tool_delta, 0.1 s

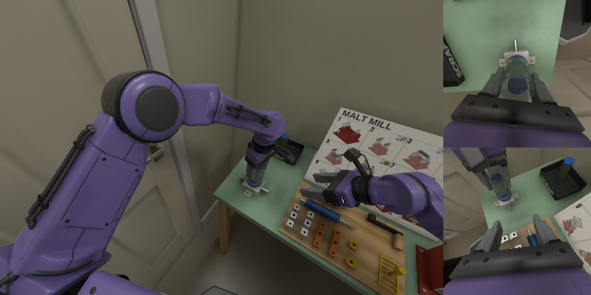R 272 466 295, -47 70 54, 75 0 66, 66. L 125 520 390, 0 100 0, -77 0 -64, 56. Base. Camera 621, 0 72 70, 100 0 0

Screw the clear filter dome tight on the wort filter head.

R500500501500500500500 L499499501500501565495 B500500500
